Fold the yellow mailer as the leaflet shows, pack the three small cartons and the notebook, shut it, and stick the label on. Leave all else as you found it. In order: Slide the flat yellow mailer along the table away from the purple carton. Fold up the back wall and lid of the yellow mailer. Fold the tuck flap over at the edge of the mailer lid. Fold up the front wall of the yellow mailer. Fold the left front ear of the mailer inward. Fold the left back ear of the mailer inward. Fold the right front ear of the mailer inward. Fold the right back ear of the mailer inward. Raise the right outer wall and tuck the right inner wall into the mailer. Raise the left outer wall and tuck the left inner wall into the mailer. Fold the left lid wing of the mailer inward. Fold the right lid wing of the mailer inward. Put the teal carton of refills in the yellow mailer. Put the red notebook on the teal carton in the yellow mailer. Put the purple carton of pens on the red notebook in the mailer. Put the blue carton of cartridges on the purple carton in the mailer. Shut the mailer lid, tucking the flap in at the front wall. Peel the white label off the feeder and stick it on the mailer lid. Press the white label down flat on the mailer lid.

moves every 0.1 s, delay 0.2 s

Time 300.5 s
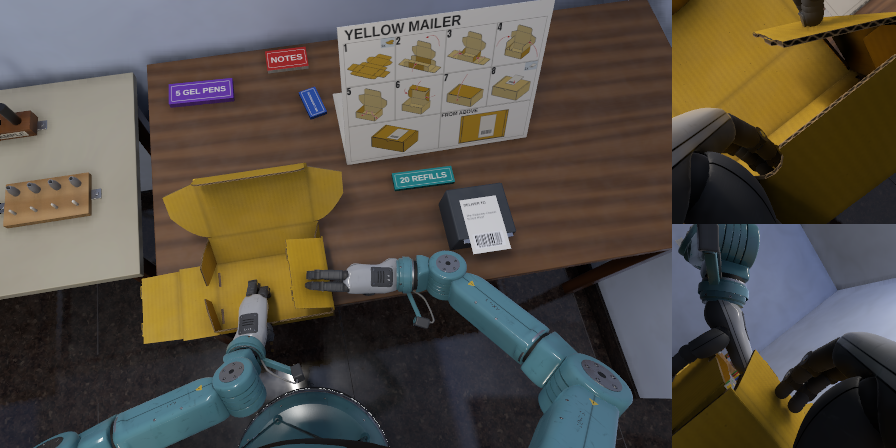C571 R494720299425565512433426490057t515512624i521584625m504582625e585677249 L464738288508598519516518403067t515497626i521417625m504412623e398691223

L499510498
Ri501495500 L499507498t500504499i500497501m500497502
Ri501495500 L499502498t500511499i500489502m500491502
Ri501494500 L499497498t500514498i500481500m500484502e497497504
L499491499t500511498i500482497m500483501e496496505
L500482498m500488499e497496505
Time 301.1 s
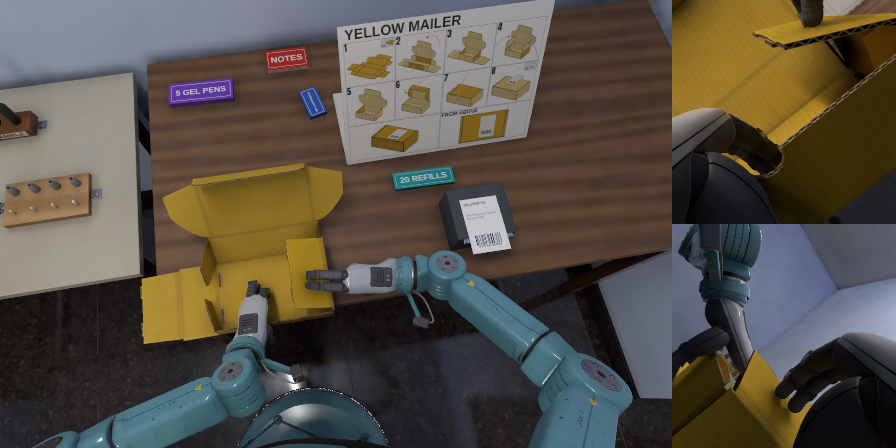C571 R494720299425565512433426490056t515512624i521584625m504582625e585677249 L464738287508598517516516402081t515504625i521409627m504408625e398691223

Ri500494500 L500473497m500496500e496496505
L499462498499504497500e490493507
Ri500493500 L497454501499508495500e481488509
L487455508499514493500m500501500e466479509
